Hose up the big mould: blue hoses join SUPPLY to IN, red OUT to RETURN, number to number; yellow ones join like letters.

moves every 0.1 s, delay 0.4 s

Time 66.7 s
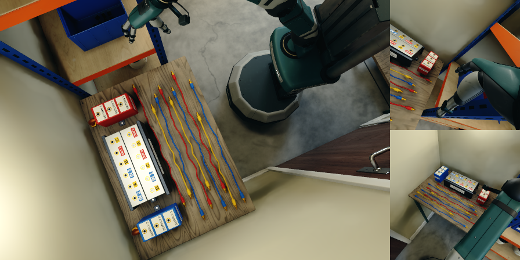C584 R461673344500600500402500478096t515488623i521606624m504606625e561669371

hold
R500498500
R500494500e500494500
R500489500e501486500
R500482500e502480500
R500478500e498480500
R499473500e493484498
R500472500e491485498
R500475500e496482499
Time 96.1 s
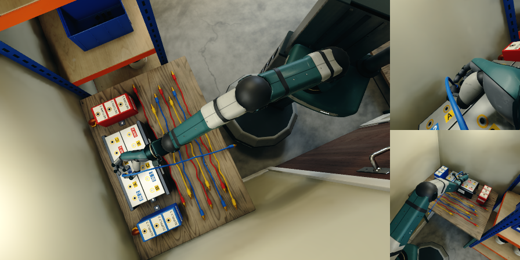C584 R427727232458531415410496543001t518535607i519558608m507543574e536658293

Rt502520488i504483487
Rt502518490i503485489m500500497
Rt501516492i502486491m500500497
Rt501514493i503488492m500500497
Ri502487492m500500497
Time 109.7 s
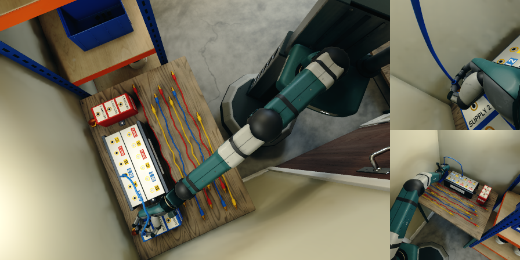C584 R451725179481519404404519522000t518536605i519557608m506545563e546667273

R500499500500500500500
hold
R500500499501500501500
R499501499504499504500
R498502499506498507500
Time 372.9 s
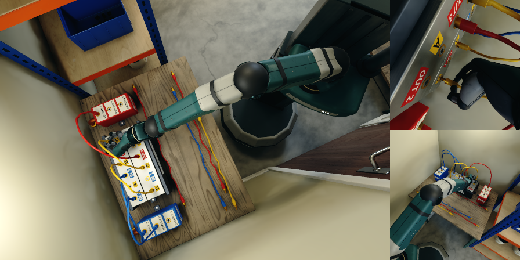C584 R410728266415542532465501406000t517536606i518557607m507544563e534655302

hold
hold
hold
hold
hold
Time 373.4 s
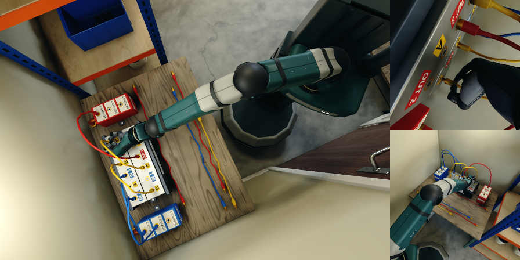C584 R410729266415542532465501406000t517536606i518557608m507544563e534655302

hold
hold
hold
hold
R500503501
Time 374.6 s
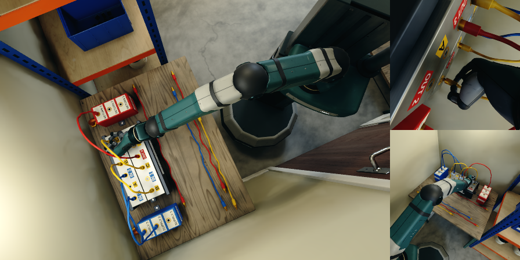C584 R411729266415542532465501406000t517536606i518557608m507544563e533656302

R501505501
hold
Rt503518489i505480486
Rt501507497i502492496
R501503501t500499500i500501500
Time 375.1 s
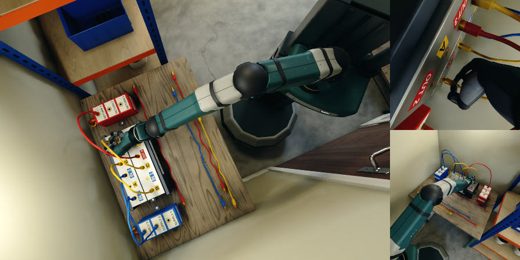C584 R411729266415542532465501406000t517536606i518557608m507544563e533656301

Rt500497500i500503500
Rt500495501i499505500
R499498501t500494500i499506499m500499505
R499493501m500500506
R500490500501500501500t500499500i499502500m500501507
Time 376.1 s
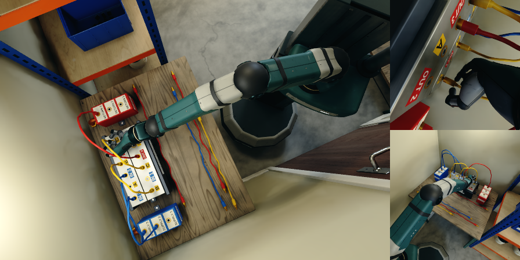C584 R411728267415542532465502406011t517528606i518565607m507544568e534655302

hold
hold
R499500500i500495500
Ri500495500
Rt499502499i500495500
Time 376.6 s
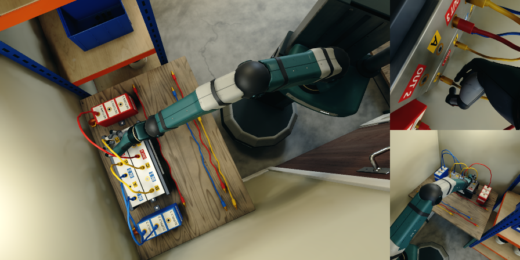C584 R411726266414541532466502406006t518531607i518562608m507543574e534654302

Rt500503500i501495500
Rt500503500i501495500
Rt500504497i501495497
Rt502515491i503486490m500500498
R500500500t503525482i505478481m500500497
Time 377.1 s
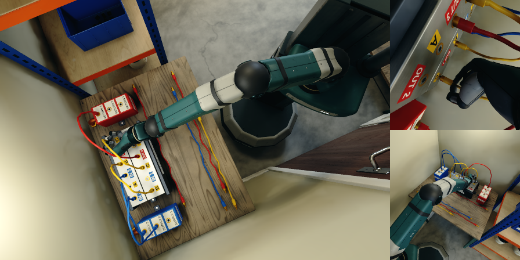C584 R410726266414540532466502406000t518535606i519555608m507543574e534654302

Rt504527480i506476479m500500497
Rt504526481i506476480m500500497
Rt503523484i505479484m500500497
Rt502520487i504482487m500500497
R500501500t502516490i503484490m500500497
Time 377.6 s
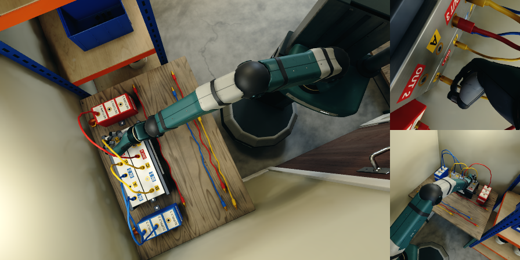C584 R410726266414540532466502406000t518537605i519553607m507543571e534654302

R499502501t502514492i503486492m500500497
R499504501m500500497
R499506501t502517489i503484489m500500497
R500511500t503520487i505481487m500501498
R500517500t503523484i505479484m500501498
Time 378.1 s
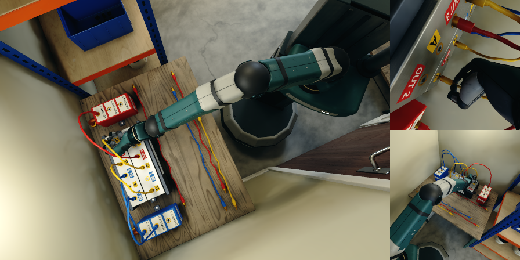C584 R410726266414540532466502406000t518537606i519553607m507543567e534654302

R500522500t504525482i506477482
R500525501t504528479i506475479m500501499
R501523501501500498500t505528478i507474478
Rt505528478
hold
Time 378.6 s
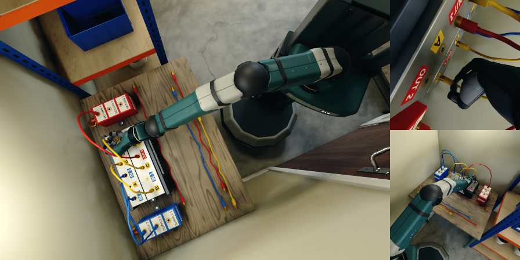C584 R410728266414540532466501406000t518537606i519553607m507544563e534655302

hold
R501517501t504525481i506476481m500500501
R501511501t502513491i503489491m500499505
R501505501t500497499i499506499m499499506
R501499501t500491501i499512500m499499510
R500498500t500489503i498513501
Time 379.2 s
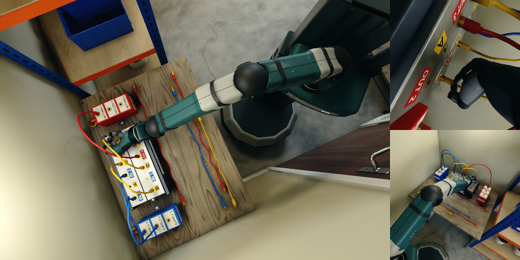C584 R410728266414539532466500406000t518538606i519553607m507545563e533657301

R501496500t500490502m500500505
R505494499t500497500i499503501m500500502
R510490498500499500500
R522485499i500499500
R534483503500499500500
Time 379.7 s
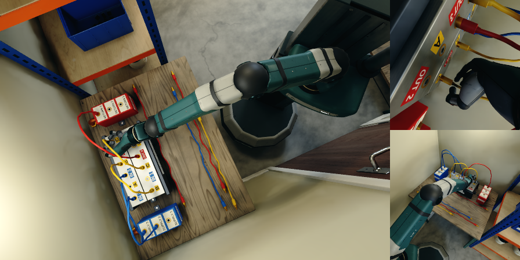C584 R410728266414541532466502406010t518529607i518565607m506543573e534655302

R544484509500499500500
R549488514i500499500
R552490517
R552490518
R552491520499501498500
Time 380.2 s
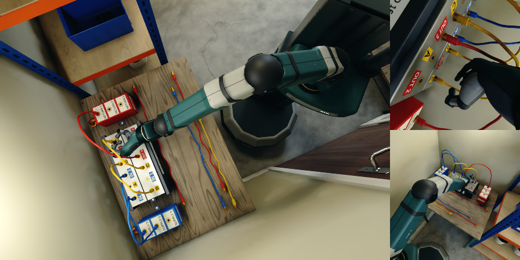C584 R419722266414541531467502406012t518528606i517567608m506543574e539645302

R549493521497502496500
R537498521492505493500
R522503520489508491500
R507507517487509489500
R497510514487510489500
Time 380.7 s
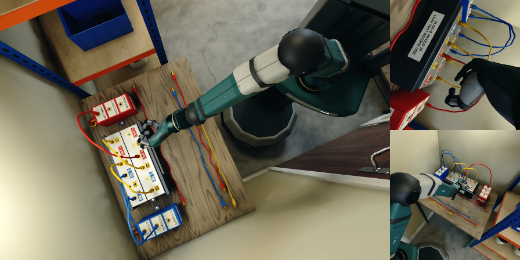C584 R448716275414542530467501405012t518528606i517566608m506543574e554626307

R493510512487510489500
R492510511487510490500
R492510511487511490500
R492510511487511490500
R492510511488511491500
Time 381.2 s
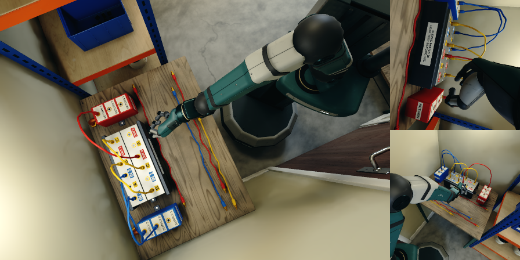C584 R456719284428562531453489412012t518528606i517566608m506543574e561620312

R492511511488511491500
R492511511488512491500
R492510511488512491500
R492510512488513492500
R492510512488513492500
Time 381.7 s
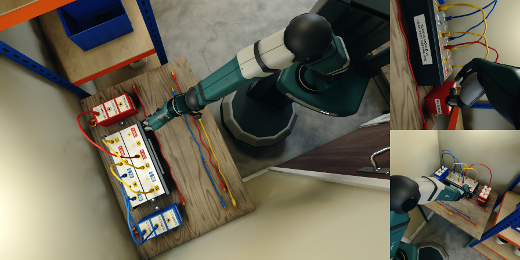C584 R453724289444578528436481426012t518528606i517566608m506543574e557622314

R493511512488513492500
R492512511488513492500
R491515510489513492500
R490520510489513493500
R488527507491510495500
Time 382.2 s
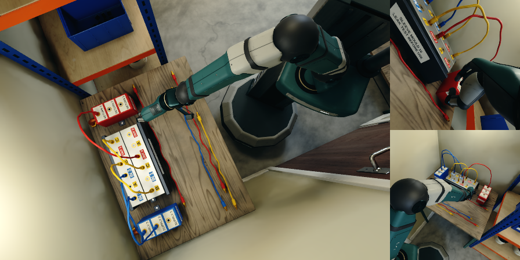C584 R449731295465592518416478449012t518528606i517566608m506543574e552626316

R487531503494507496500
R489529500497504498500
R493521499
R497511499
hold
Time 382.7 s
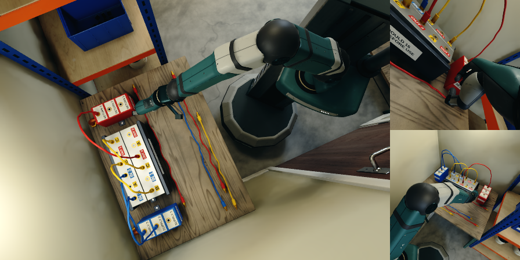C584 R444742299480598506406482472012t518528606i517566608m506543574e545633317

R500500500500500500500
hold
R500501500
R499507500
R497513499500500499500
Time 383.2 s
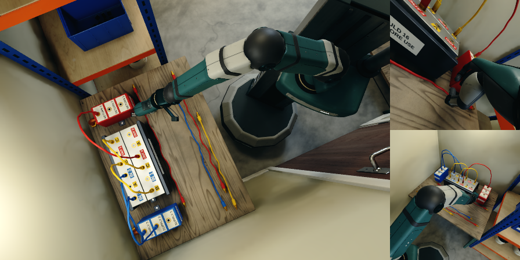C584 R442750298481598504405483475012t518528606i517566608m506543574e539640316

R496519499
R497521499500500499500
R497520499500500499500
R497516499
R498512499
R499507499
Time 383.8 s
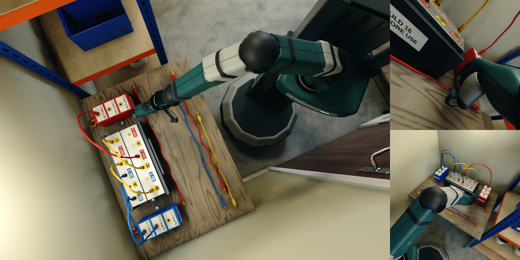C584 R441756298482598505405484475011t518528606i517566608m506543574e537643316

R500504500
Rm500501501
hold
hold
Rt500504501i501495500
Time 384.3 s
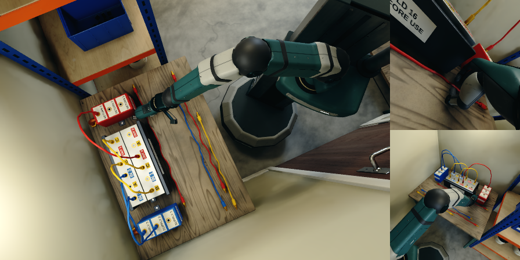C584 R440762297483598505405485475011t517528606i517566608m506543574e533649315

hold
Ri501495500
Rt500503500i500495500
Ri500495500
Rt500498500i500495500
Rt500496500i501494499
Ri501494499
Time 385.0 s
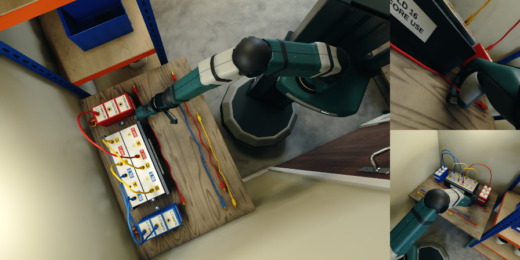C584 R440762297483598505404485475005t517532606i518561608m506544575e533649315

Rt500499500i500499499
Rt500503500i500499499m500500499
Rt501506498i501497497m500500497
Rt501509497i501493496
Rt501508497i501493497m500500497
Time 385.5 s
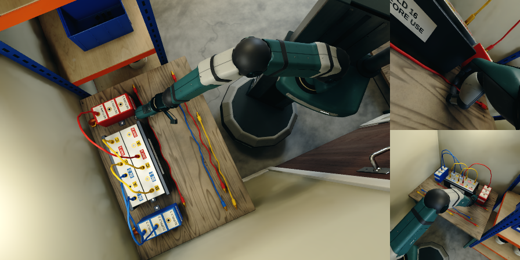C584 R440762297483598505405485475002t517531606i519553608m506544575e533649315

Rm500500497
Rt500507497i501493497m500500497
Rt501508497m500500497
Ri502493496m500500497
Ri502492496m500500497
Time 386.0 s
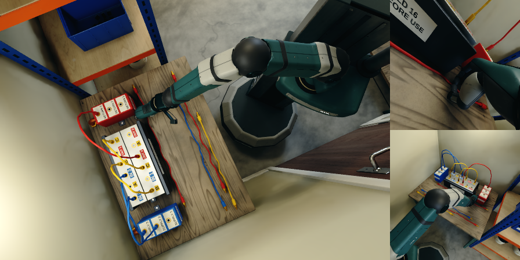C584 R440762297483598505405485475000t518536605i519552606m506544572e533649315

Rt501508496m500500497
R501498501m500500497
R504493502t501509496m500500497
R510490505i502492495m500501498
R519490508500501500500m500501498
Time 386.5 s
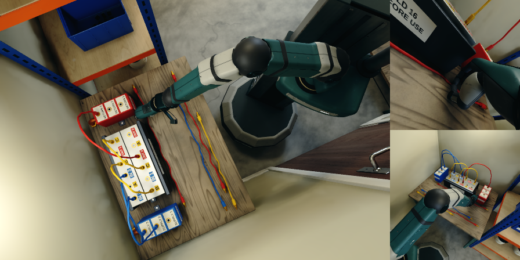C584 R440762297483598505404485475000t518536606i519551607m506544567e533649315

R523495510t501510495
R521501510500501500500
R515506507
R509508504i502491494
R504507502
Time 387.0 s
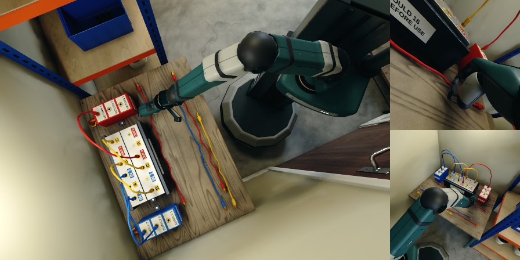C584 R446759300483598505404485476000t518536606i519551608m506545563e536644316

R502504501
hold
hold
R500500500
Rt501508496i502493495m500500501
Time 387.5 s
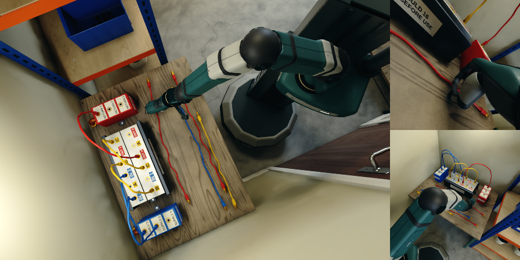C584 R451761303483598505404485476000t518536606i519551608m506545562e537642318

Rt500502498i500502498m500499505
Rt500495500i499511500m500499509
Rt500492501i498514500m500499509
Rt500491502i498513501
Rt500495500i499506500m500499503
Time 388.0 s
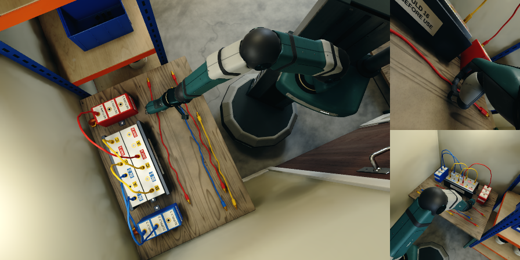C584 R451762303483598505404485476000t518536606i519551608m506545562e537642318

Rm500500502
hold
hold
hold
hold
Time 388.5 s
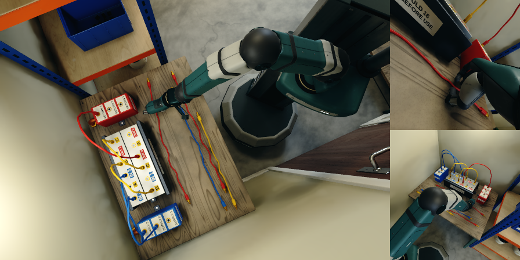C584 R451762303483598505404485476011t518528606i517566608m506543573e537642318

hold
R501496500
R502490499
R503483499
R503479499
R503479499
R502483499
R501489500
hold
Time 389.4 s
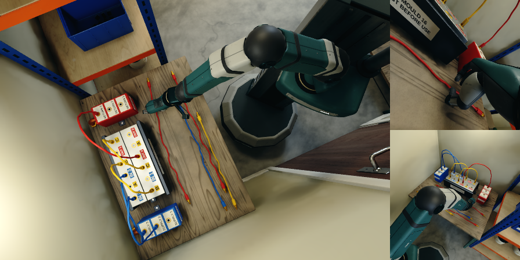C584 R452757302483598505404485476011t518528606i517566608m506544574e539639318

R500499500
hold
hold
R500489500
R501478502501500500500
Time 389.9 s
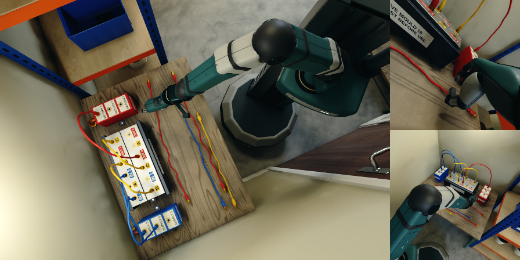C584 R453751302483598505404485476011t518528606i517566608m506544574e543634318

R504465507503498501500
R507458512505497502500
R510457520508495502500
R513461526511493503500
R515469531513492503500
R517479534515492503500
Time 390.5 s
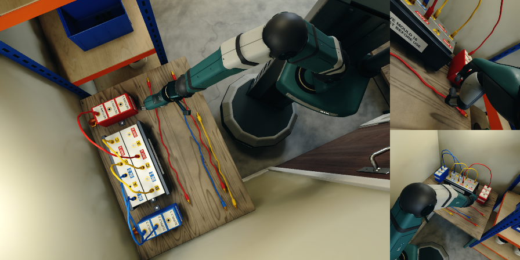C584 R454740304482598507405484474011t518528606i517566608m506544574e548629319

R517490535515492503500
R517501535515492503500
R517513536516493503500
R517524536516493502500
R515533532514494502500
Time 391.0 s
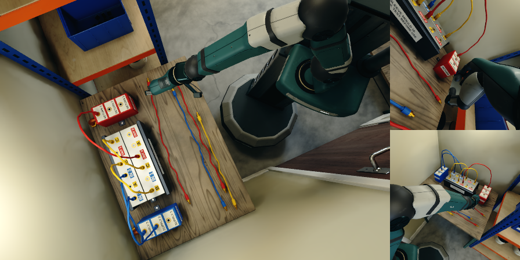C584 R461723319474593526410486459011t518528606i517566608m506544574e562617324

R513539527512495501500
R509539520509497501500
R506535512505498501500
R503528506503499500500
R501520503
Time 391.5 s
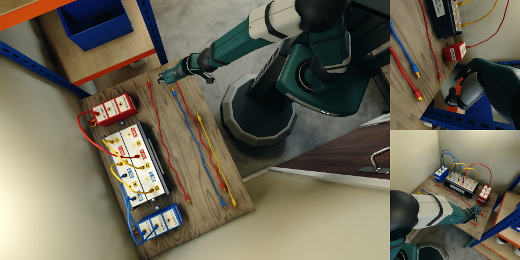C584 R469734337465582545416495445011t518528606i517566608m506544574e562617329

R500511501
hold
hold
hold
R500507500499501500500
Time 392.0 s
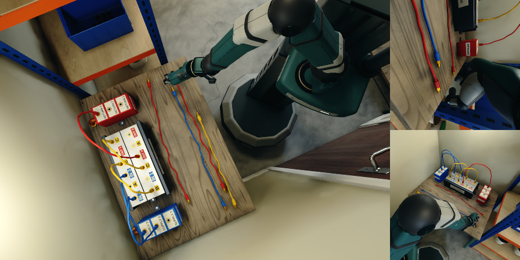C584 R471749342464578550418499443011t518528606i517566608m506544574e551626332

R500514501499501499500
R500519501499501499500
R500521500499501499500
R500519500
R500516500
R500511500
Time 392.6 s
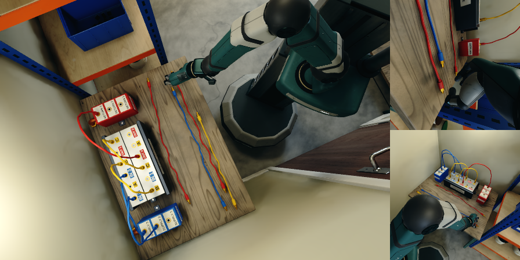C584 R471752342464579550418499443011t518528606i517566608m506544574e548628332

R500507499
R500503499
hold
hold
Rt500505500i501495500
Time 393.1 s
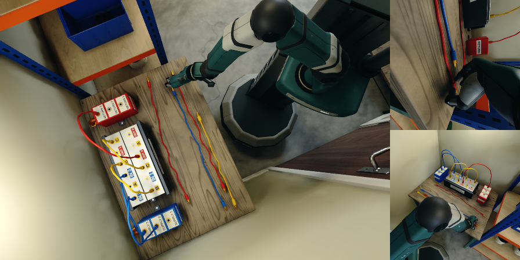C584 R471761342466580549417499444011t518528606i517566608m506544574e543634332

hold
hold
Ri500495500
Rt500501500i500495500
Rt500502500
Rt501507496i502492495m500500499
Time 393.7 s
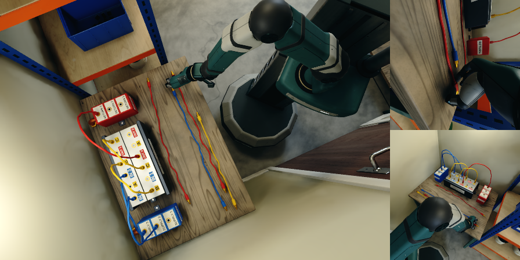C584 R471761342465580549417499444007t517531606i518563608m506544574e542635332

Rt502517490i503484489m500500497
Rt503521486i504481486
Rt503517490i503485490m500500497
Rt502518490i502483490m500500497
Rt502514492i502487493m500500497
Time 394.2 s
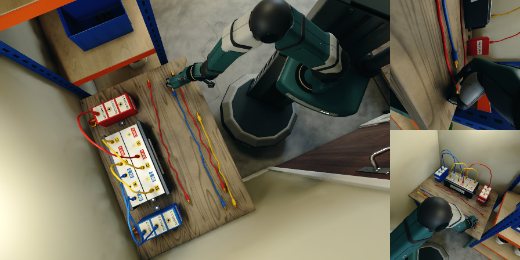C584 R471761342465580549417499444002t517533606i518558608m506544574e542635332

Rt502515491i503486492m500500497
R500500500t503519488i504482489m500500497
R500494500t502517490i503485491m500500497
R500485500t502516490m500500497
R498472499498502501500t501513493i502488494m500500497
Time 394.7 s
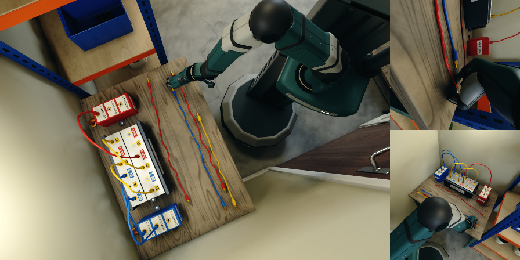C584 R471761342465580549417499444002t518534606i518558607m506544569e542635332

R497463497495504502500m500501498
R495467494491506503500m500501498
R493476491487509504500m500501499
R491483490485510505500
R492485491485510505500
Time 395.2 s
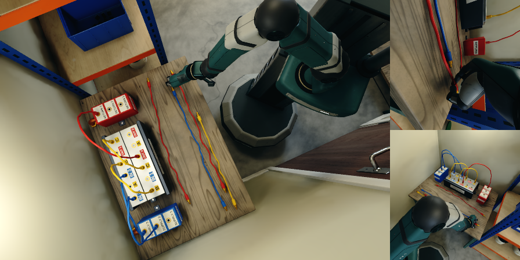C584 R471755342466580549417498445002t518534607i518558608m506544564e546630332

R492486490485510505500
R492486490484510504500
R492487490484510504500
R493487490484509505500
R493486490484509505500
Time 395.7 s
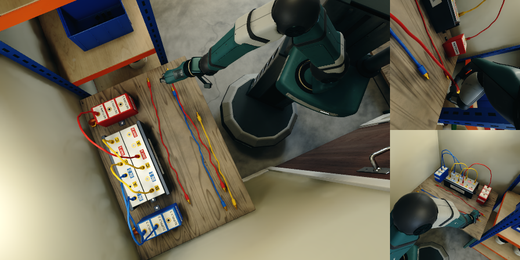C584 R468744337466587537411483459002t518534607i518557608m506545563e553624331

R493486490484509505500
R492487491484509504500
R493488491484508504500
R493488490483508505500
R493488490483508505500
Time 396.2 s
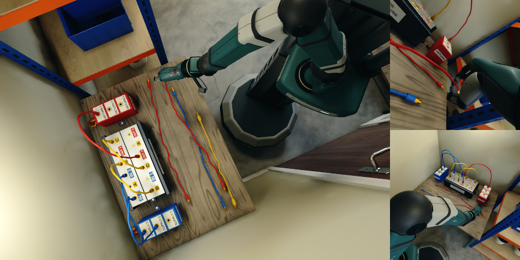C584 R464736331463592515407466485002t518534607i518557608m506545563e555622329

R492489490483508504500
R492490490483507504500
R493492490483507504500
R493493491483507504500
R493494491482507504500
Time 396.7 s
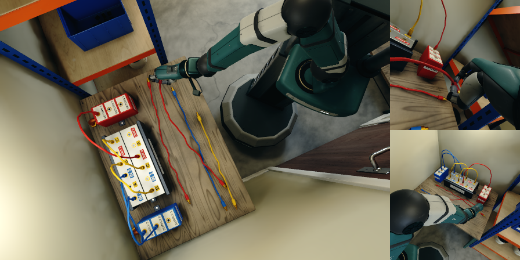C584 R460730326458591496410458508002t518534607i518557608m506545563e557621328

R493496490482506504500
R493497490482506504500
R493498490482506504500
R493497490482505503500
R493497490482505503500
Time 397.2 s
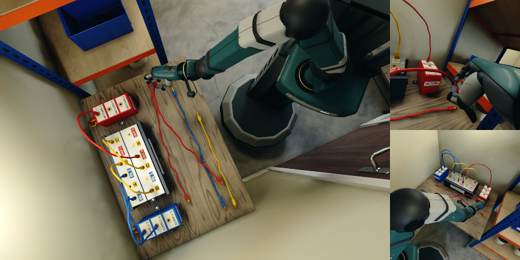C584 R455725320449581473416459536002t517534606i518558608m506545563e556622327

R493497490482505503500
R493498491482504503500
R493498490482504503500
R493498490482504503500
R492497490481504503500
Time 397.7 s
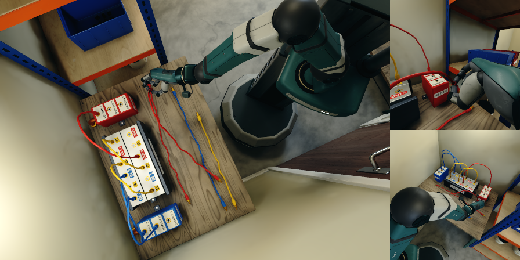C584 R451723313441566454423470556002t517534606i518558608m506545563e552625326

R492498490481503503500
R488499489482503503500
R481499488483502502500
R467501489487501501500
R454503490493501501500
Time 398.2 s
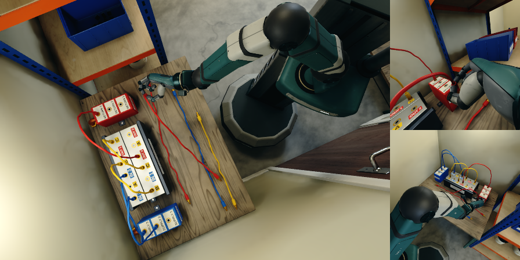C584 R447721308434545440429487569002t517534606i518558608m506545563e548628324

R447505492497500500500t503514492i503487492
R446505493t503516490i503485490
R452506495t503519488i504483488
R460507496t503521486i504481486
R471509498t504524484i505479484
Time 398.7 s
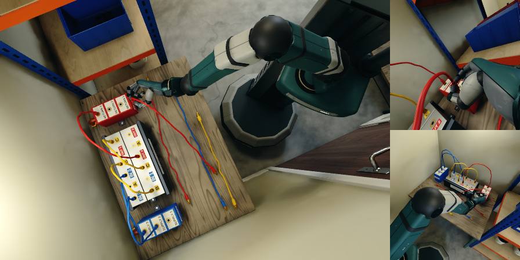C584 R433720301430526433431503573002t517534606i518558608m506545563e541637321

R481509499t504526482i506477482
R491506501i505477481
R497502501t503524483i505478483
Rt503521486i505481486m500501499
Rt502517489i503484489m500501498
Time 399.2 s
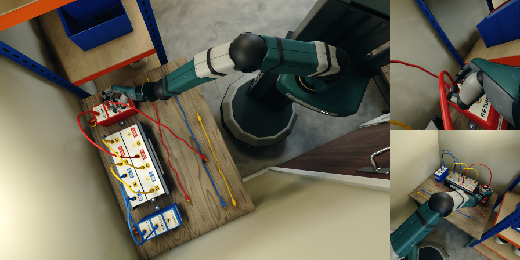C584 R410724298431526433431504572002t518534606i519558608m506545563e531652319

Rt502513492i503487492
Rt501512493i502488493
Rm500500501
hold
R500500500502500500500
